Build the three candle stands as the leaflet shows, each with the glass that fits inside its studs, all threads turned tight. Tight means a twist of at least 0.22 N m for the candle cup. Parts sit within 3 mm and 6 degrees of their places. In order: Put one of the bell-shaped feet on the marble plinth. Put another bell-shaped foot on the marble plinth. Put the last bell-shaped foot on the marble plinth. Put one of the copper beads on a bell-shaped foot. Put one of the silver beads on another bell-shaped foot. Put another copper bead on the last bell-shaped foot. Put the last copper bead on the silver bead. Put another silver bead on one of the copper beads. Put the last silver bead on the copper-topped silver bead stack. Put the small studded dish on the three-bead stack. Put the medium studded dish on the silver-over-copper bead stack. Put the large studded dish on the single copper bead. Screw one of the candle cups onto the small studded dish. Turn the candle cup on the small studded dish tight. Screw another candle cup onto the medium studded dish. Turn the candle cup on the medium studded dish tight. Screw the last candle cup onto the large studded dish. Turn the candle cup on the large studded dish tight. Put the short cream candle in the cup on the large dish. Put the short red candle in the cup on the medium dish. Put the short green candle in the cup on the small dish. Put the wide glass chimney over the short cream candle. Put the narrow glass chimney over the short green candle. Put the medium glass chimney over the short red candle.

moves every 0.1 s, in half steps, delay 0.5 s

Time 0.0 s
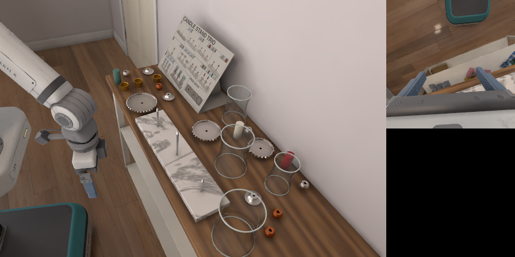C545 R445657368500600500482500598110e374542390

hold
B501500497
B504500491
B507500480
B511500466
R501500498 B514499453
B518499440
R499500497 B521498430
B524497420
R501502498 B526496411
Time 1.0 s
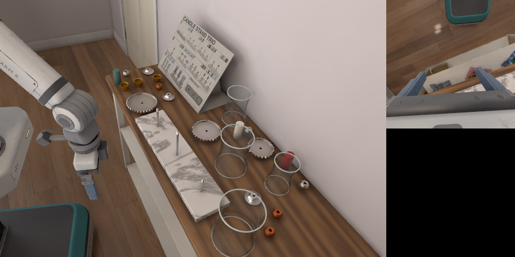C545 R447657366500600500484500599110e376542390

B529495404
B531493401
B531493398
R497498501 B532491396
B535486404
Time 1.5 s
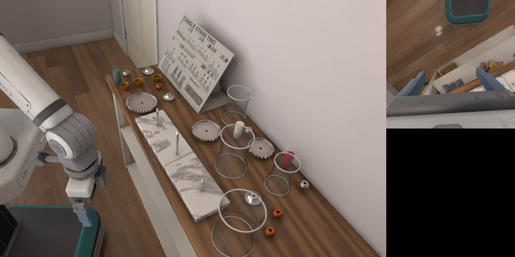C545 R450657347500600500501500600110e383542384

B533487408
B529489411
B531483427
B529481432
B524484433
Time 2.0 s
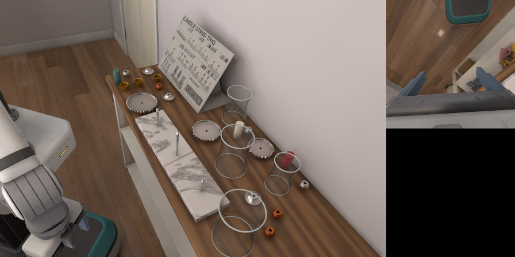C545 R444656313500600500533500595110e392542369

R497492514 B523480443
B521477455
B516479457
B513477463
R500498500 B509474477
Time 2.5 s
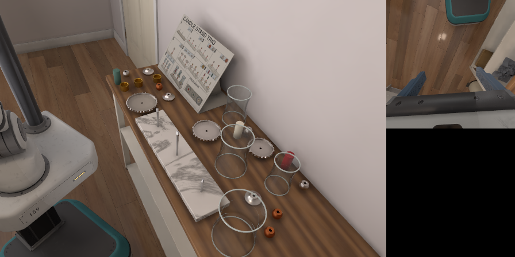C545 R429657283500600501561500580110e398542352

B505475486
B501474495
R501498503 B498473506
B498473512
B499473521
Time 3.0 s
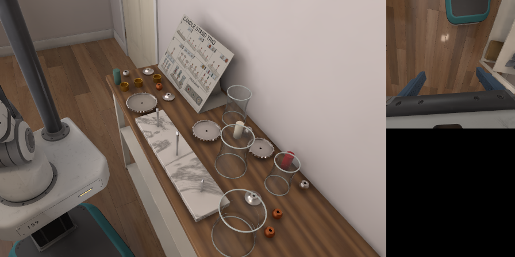C545 R420657268500600500573500568110e400542341

B500473534
R502500501 B501474546
B502474559
B503475572
B505476585
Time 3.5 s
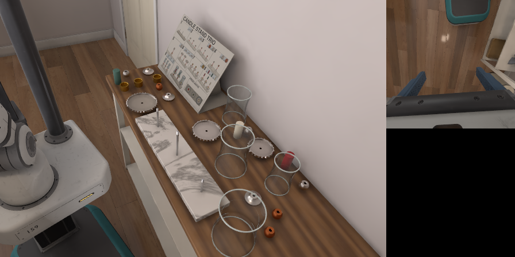C545 R419657266500600500575500567110e401542339

R502500501 B506477596
B506478607
R501500503 B507479617
R502500501500498500500 B509482624
B511483633
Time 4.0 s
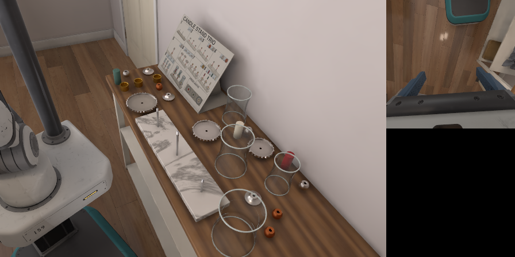C545 R432657268500600500568500573110e406542338

B512484641
R499500502 B512485645
B512489644
B513492645
B513493646
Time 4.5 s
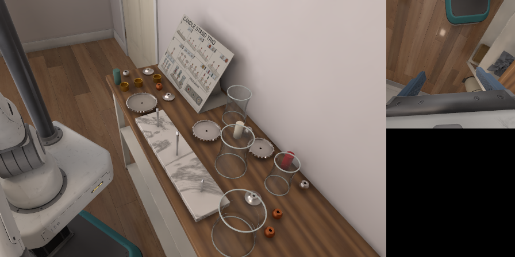C545 R459657278500600500550500587110e418542340

B514495643
B515498636
B515499635
B515500629
B516504616
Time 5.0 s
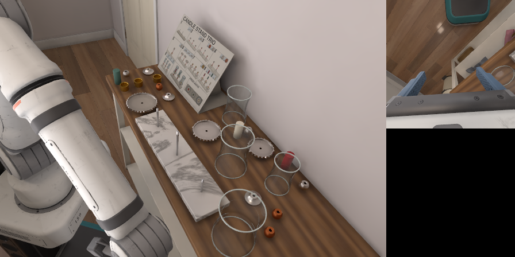C545 R492657301500600500520500598110e433542347

B514504610
B512504602
R496498494 B514508585
B512508570
B507506561
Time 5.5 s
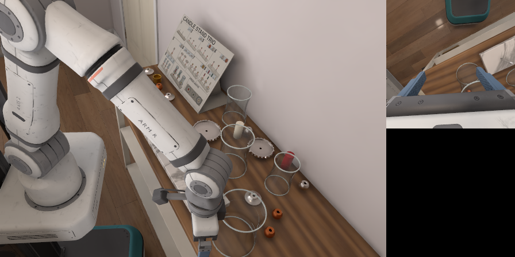C545 R516657334500600500488500599110e446542360

B506509548
R501500504500502500500 B504511535
B502510527
B502512518
R500500500
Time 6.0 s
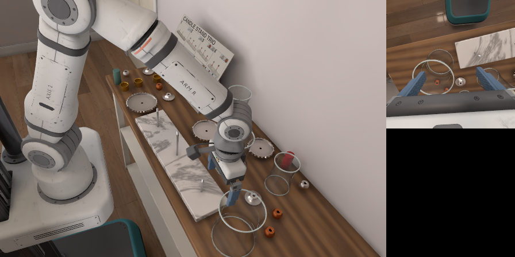C545 R529657367499600500462500592110e454542373

R501500498
hold
hold
hold
hold
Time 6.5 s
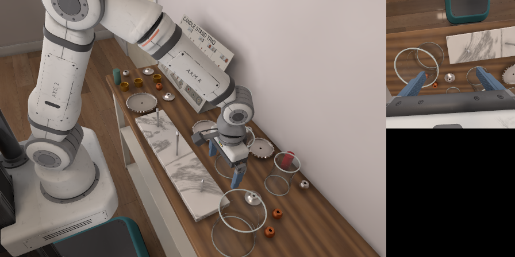C545 R531657378500600500455500589110e456542379

R508478503500500500468 B500500500
R523460508500502500500
R553466518500510500500
R577486527500520500500
R589508531500528500500
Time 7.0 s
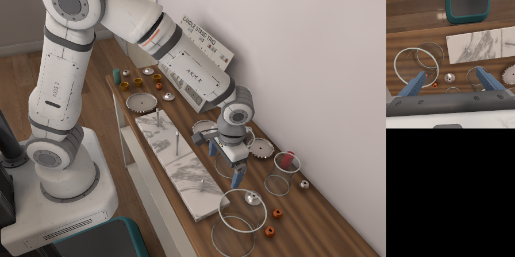C545 R531657377500600500455500589110e456542378

R584522532500534500500
R575540528500536500500
R566556523501534498500
R553576518501532498500
R542590514501528498500
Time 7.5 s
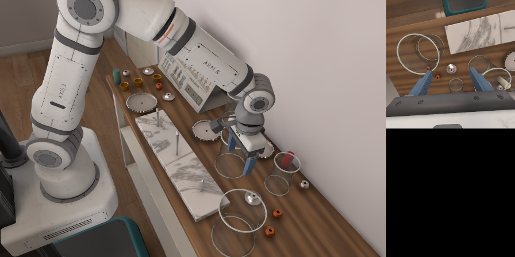C545 R546651383499600500467500594078e465546380

R528600510
R517604506500504500500
R508604503
R504600501
R500582500
